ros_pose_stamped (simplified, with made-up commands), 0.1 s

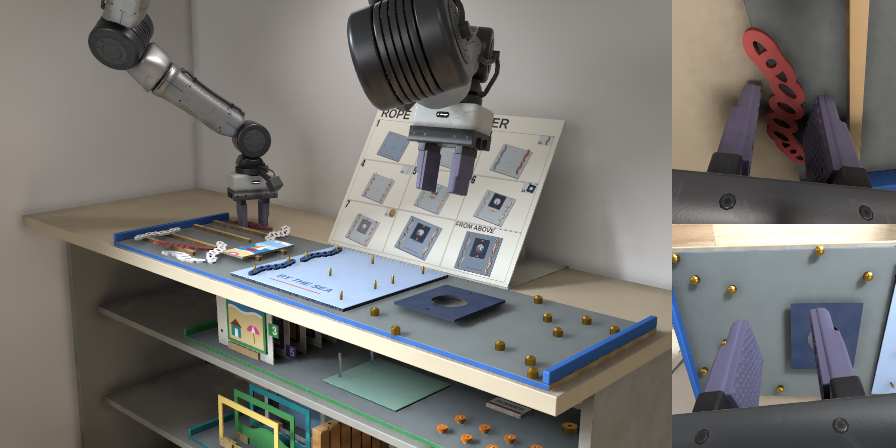R 106 -283 217, -26 -5 -97, -17 99 0, 36. L 326 406 21, 0 0 -100, -93 37 0, 33. Base. Camera -747 -977 415, 67 71 -22, 72 -69 0
right_pose: {position: {x: 0.1062, y: -0.2826, z: 0.2171}, orientation: {x: 0.084, y: -0.988, z: 0.012, w: 0.131}}
right_gripper: {position: 0.0361}
left_pose: {position: {x: 0.3256, y: 0.4062, z: 0.0208}, orientation: {x: -0.561, y: 0.828, z: 0.001, w: 0.001}}
left_gripper: {position: 0.0329}
base: {forward: 0.0000, left: 0.0000, turn_left: 0.000}

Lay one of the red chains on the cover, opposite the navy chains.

right_pose: {position: {x: 0.1063, y: -0.2824, z: 0.2170}, orientation: {x: 0.084, y: -0.988, z: 0.012, w: 0.131}}
left_gripper: {position: 0.0000}
base: {forward: 0.0000, left: -0.0001, turn_left: 0.000}
